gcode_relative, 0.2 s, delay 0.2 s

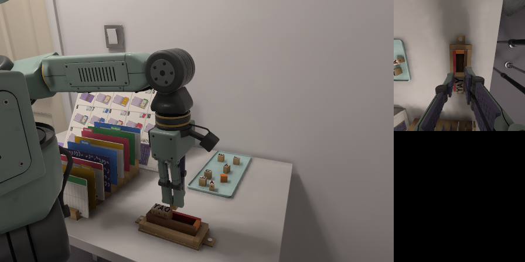R 499 -57 100, 4 1 -100, -100 -3 -4, 20. Base. Camera 116 -279 387, 86 40 -33, 42 -91 0

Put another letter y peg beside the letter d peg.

G91 G1 X-0.4 Y0.1 Z-1.5 A0.0 B0.0 C0.0 S16.8
